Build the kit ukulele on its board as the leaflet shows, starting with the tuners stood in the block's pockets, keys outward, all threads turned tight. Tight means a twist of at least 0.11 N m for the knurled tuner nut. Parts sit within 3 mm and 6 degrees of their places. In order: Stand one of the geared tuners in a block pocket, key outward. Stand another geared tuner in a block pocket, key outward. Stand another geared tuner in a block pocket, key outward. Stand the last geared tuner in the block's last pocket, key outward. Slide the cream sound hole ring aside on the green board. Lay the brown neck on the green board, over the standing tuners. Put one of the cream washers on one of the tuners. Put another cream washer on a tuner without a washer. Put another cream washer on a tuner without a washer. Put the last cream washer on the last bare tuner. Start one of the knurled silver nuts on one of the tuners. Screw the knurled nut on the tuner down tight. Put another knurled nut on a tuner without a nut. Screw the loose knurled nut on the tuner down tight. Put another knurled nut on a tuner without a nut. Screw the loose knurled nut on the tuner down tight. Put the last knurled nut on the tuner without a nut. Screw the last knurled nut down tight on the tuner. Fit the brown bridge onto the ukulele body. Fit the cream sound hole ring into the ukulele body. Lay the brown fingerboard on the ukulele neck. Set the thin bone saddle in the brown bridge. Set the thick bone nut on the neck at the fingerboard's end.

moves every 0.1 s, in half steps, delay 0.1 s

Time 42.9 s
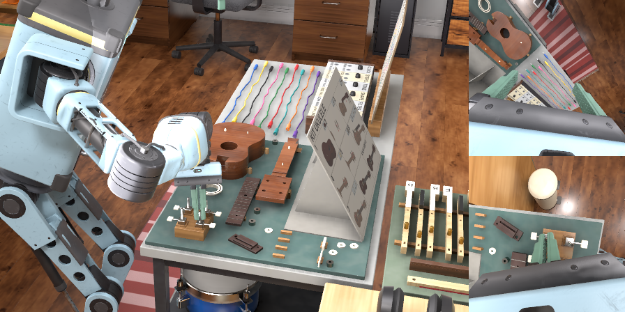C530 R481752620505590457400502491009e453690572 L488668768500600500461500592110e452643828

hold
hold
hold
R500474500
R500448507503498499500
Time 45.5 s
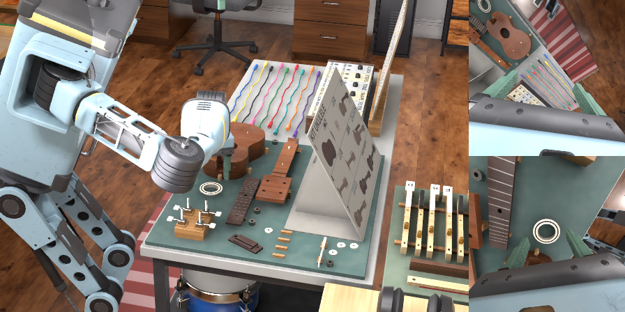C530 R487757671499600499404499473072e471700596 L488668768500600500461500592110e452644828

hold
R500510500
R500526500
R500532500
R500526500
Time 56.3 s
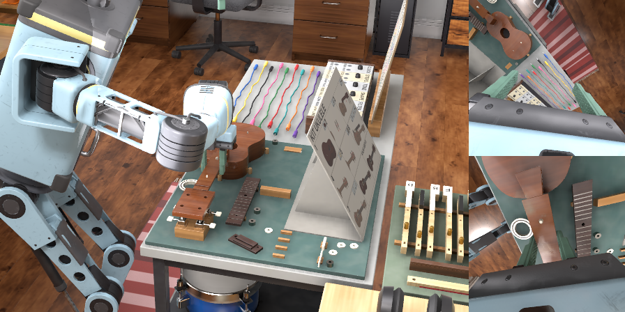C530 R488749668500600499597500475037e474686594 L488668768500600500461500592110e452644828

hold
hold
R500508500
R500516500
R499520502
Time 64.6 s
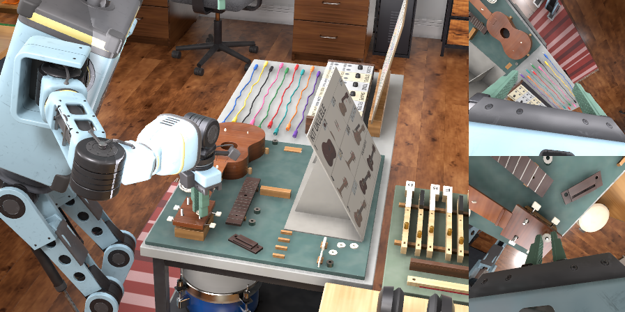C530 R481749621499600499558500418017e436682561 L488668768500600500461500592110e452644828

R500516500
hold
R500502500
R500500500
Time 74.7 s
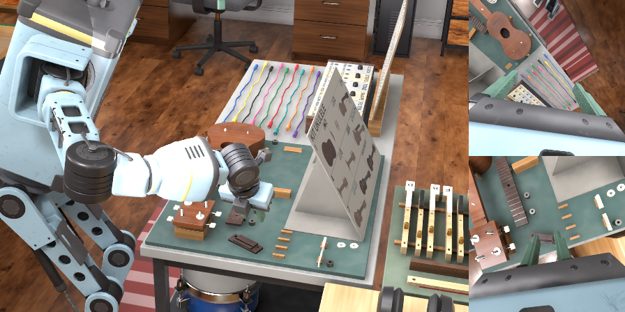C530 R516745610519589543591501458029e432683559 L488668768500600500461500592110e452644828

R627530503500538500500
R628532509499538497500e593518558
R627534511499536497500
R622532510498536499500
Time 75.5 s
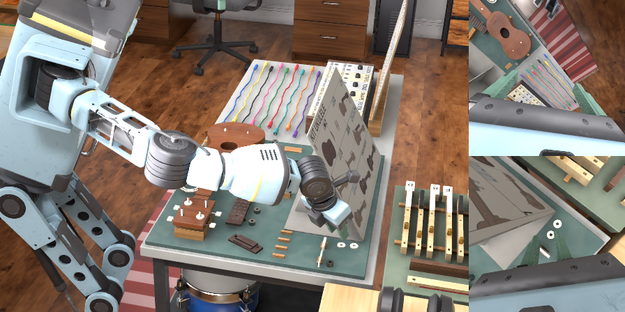C530 R564757612536589529560501420029e468692587 L488668768500600500461500592110e452644828

R508504503
hold
hold
hold
hold
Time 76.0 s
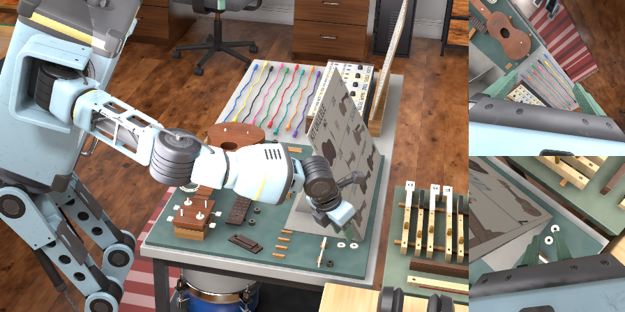C530 R566758613538589527558501418029e470693591 L488668768500600500461500592110e452644828

R500518500
R500534500
R500532500
R502518501
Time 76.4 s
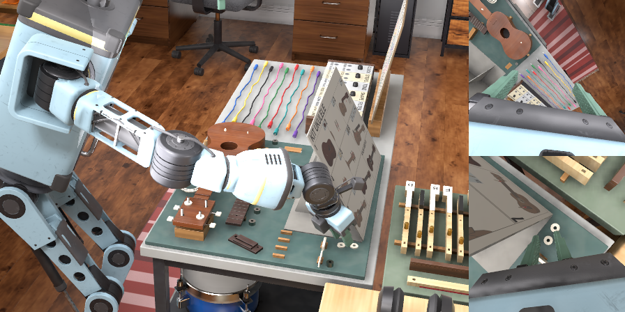C530 R566762613537589527558501419029e471695592 L488668768500600500461500592110e452644828

R500510500
R500504500
hold
R500502500
R500502500500500500472
hold
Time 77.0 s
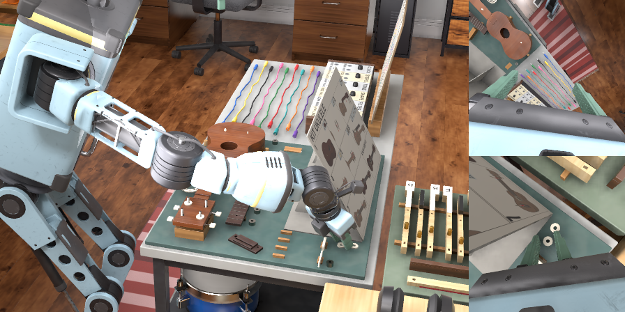C530 R566764613538589527558501419028e471696593 L488668768500600500461500592110e452644828

hold
hold
hold
hold
R497462501500490500500
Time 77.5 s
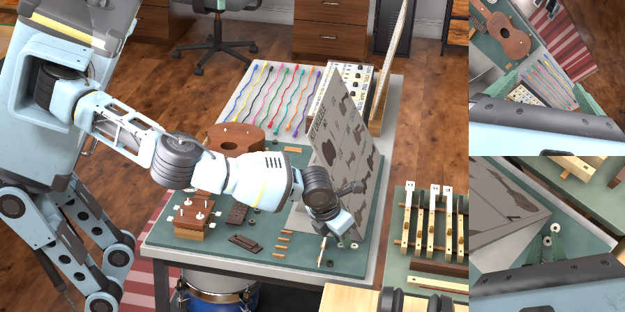C530 R566764613538589527558501419018e471696593 L488668768500600500461500592110e452644828

R492420502500476500500
R478392505500464500500
R456394512500456500500
R433404516500454500500
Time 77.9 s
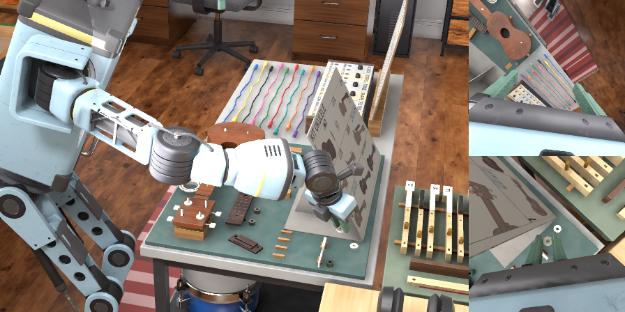C530 R564750613533589533570500429018e469690589 L488668768500600500461500592110e452644828

R410422518501452503500
R391448518501452503500
R380470520502452501500e434484440
R375488519502452501500
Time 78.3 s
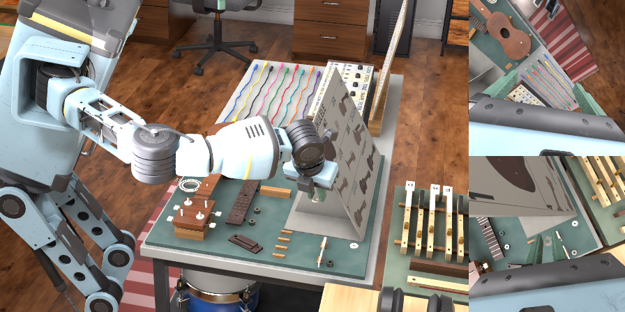C530 R545733616520589542590500457018e459683576 L488668768500600500461500592110e452644828

R374496521502452501500
R374502521502452501500
R374502518501452503500
R372502517501452503500
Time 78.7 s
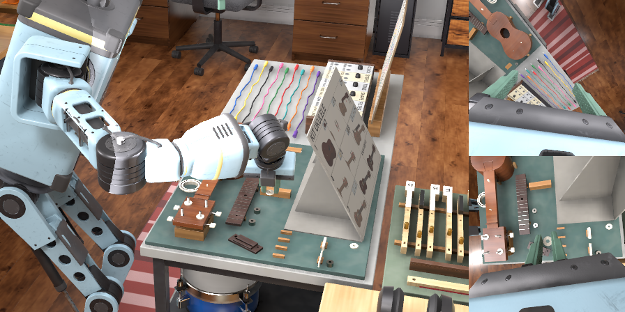C530 R518731620504588546600500491018e445682565 L488668768500600500461500592110e452644828

R371502519501452503500
R373504520502452501500e443488477
R375510517500452500500
R385528516500452500500
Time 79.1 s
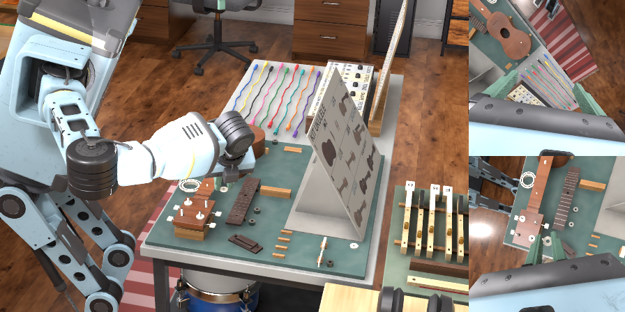C530 R491731623487588545596500526018e432681559 L488668768500600500461500592110e452644828

R401546512501456503500
R435548508501468503500
R466540504502480501500
R487524501500490500500
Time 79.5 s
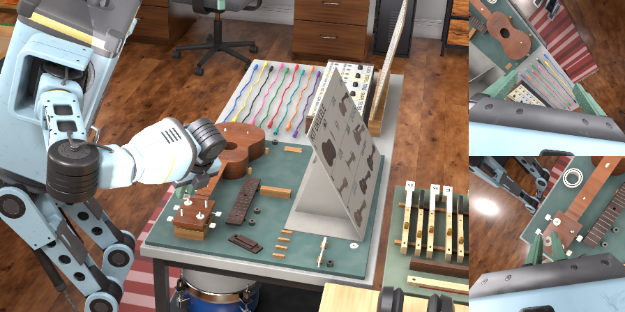C530 R471739625474588539584501554018e424681557 L488668768500600500461500592110e452644828

hold
hold
hold
R500512500
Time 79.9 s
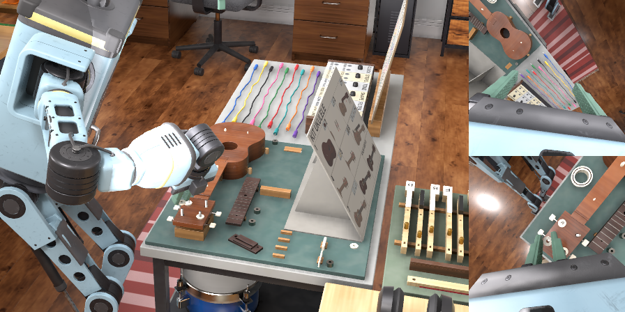C530 R469742625472588538582501558018e425682557 L488668768500600500461500592110e452643828

R500524500
R500522500
R502512501
R500508500
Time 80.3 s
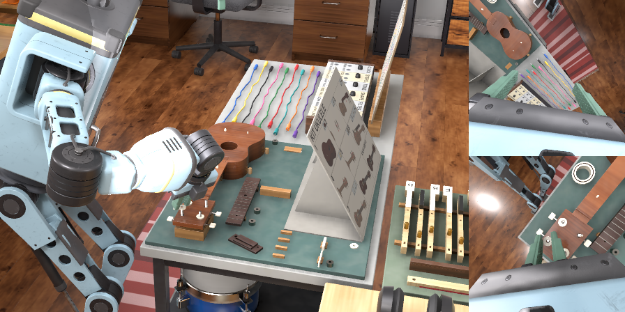C530 R469746625472588538582501558018e425683557 L488668768500600500461500592110e452644828

R500506500
hold
hold
hold
R500506500
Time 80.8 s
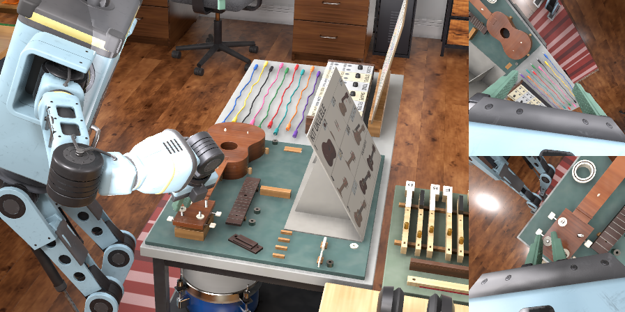C530 R469747625472588538582501558018e425683557 L488668768500600500461500592110e452643828

R500514500
R500518500
R500516500
hold
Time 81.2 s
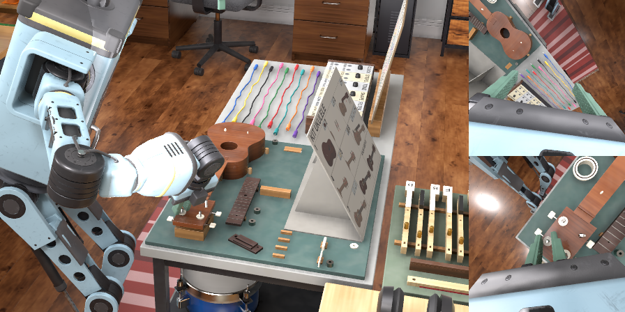C530 R469749625472588538582501558018e426684558 L488668768500600500461500592110e452643828

hold
R500500500
hold
R500500500500500500510
hold
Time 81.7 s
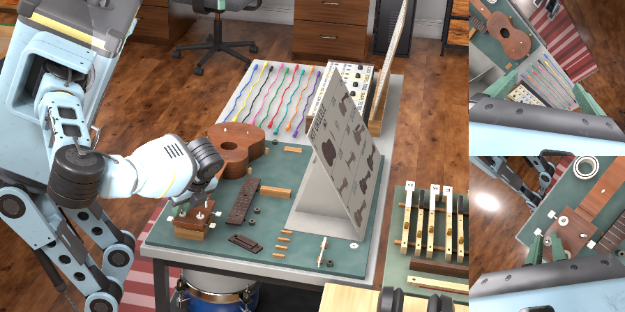C530 R469750625472588538582501558018e426685558 L488668768500600500461500592110e452643828

hold
hold
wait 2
R506470499500504500500
R521444497500512500500
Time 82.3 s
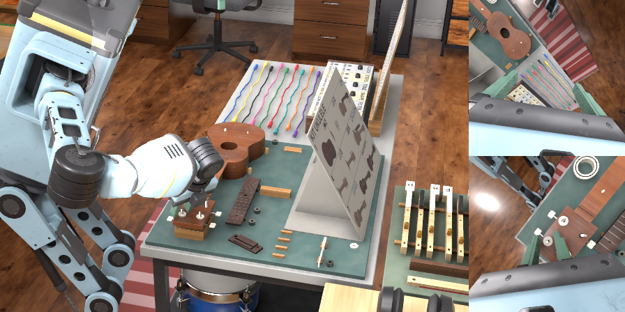C530 R469750626472588538582501558028e426685558 L488668768500600500461500592110e452643828

R564458489503530499500
R609486482504546498500e532498509
R631498478504552498500e546502513
R637500477504554498500
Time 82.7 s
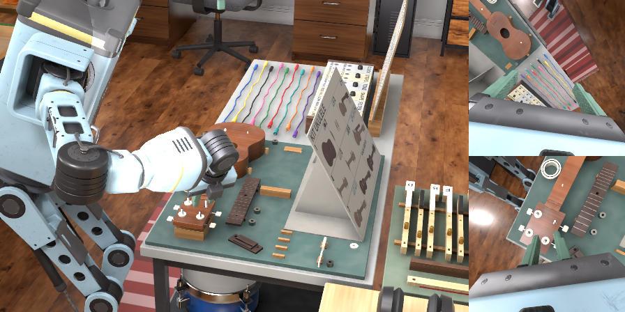C530 R486742623484588545594499535028e428683558 L488668768500600500461500592110e452643828

R634502477504554498500
R634500477503554495500
R633500474505554496500
R634500473504556498500
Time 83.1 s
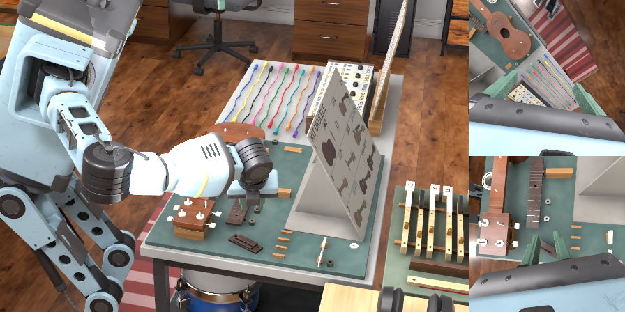C530 R515742619505586550600497496028e440685563 L488668768500600500461500592110e452644828

R634500473504556498500e563504539
R634502473504554498500e566502545
R633508472506554499500e568510553
R627522473506554499500e570514562
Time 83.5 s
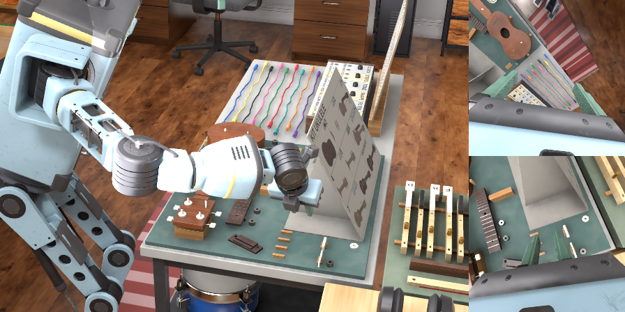C530 R544742613525585547590498456028e453687572 L488668768500600500461500592110e452643828

R613542476507552497500
R591566481504550498500
R556568487503538499500
R529548492501524498500
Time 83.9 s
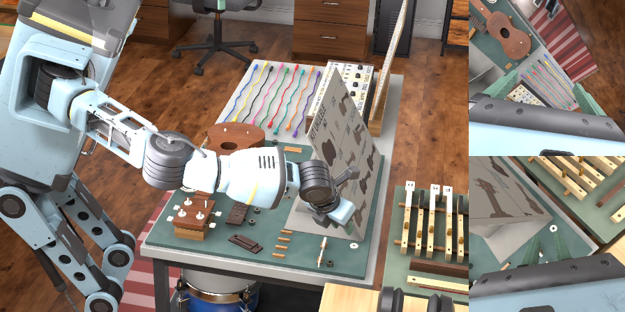C530 R566753609541583539568501427028e467692586 L488668768500600500461500592110e452643828

R510526495501512498500
hold
hold
hold
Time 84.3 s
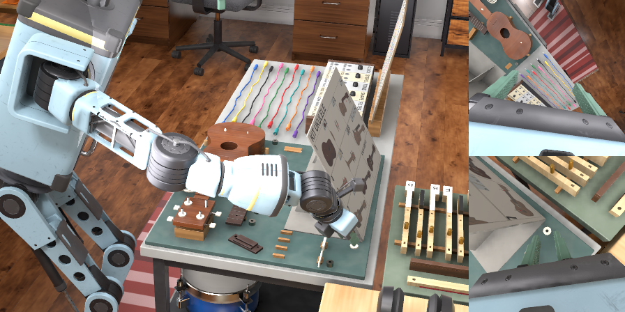C530 R568757608544582536562501422028e469695590 L488668768500600500461500592110e452643828

R508510505
R514518511
R516522515
R518520512
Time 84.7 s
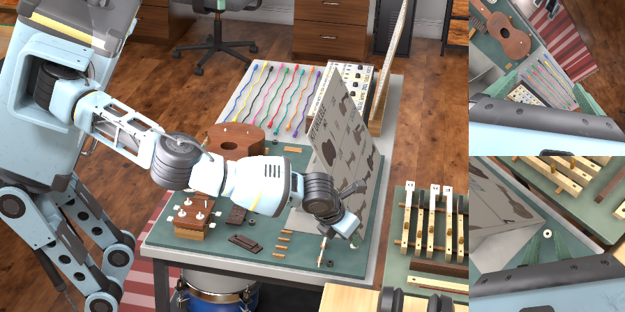C530 R570760610544582536562501422028e471696593 L488668768500600500461500592110e452643828

R517520511
R512518510
R506512506
hold
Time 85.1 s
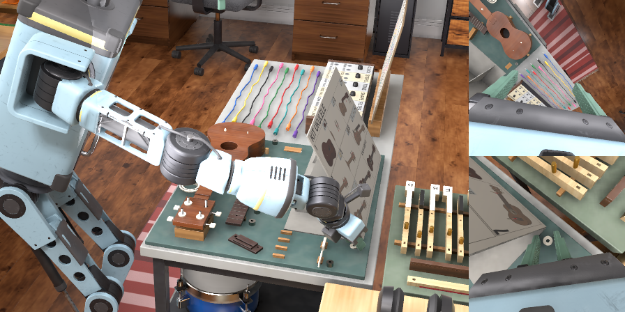C530 R573764612544582536562501422028e475698601 L488668768500600500461500592110e452643828

hold
hold
R500502500499500502472
hold
R500502500500500500500
